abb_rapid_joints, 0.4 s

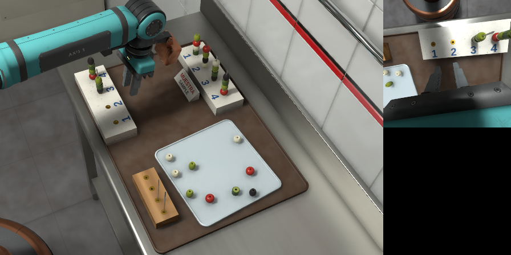R joints 6 3 91 1 97 3, 644 -59 118, -21 4 -98, 15 99 0, 29. Camera 109 -810 1132, 44 42 -79, 74 -67 5
MoveAbsJ [6.1,3.4,91.5,0.8,97.2,2.6], vmax, fine, tool0;
g_MoveTo 28.5;

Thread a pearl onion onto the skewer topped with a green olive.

MoveAbsJ [15.8,4.2,93.4,-2.0,94.2,-9.4], vmax, fine, tool0;
